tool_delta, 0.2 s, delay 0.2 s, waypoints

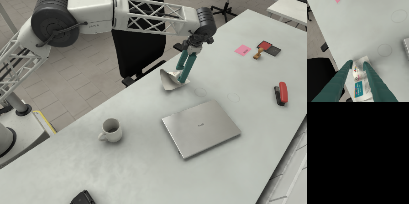R 195 746 799, -3 94 33, 8 33 -94, 59. Camera 1535, 3 79 61, 100 -4 0

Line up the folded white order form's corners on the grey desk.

R501500501502500500501
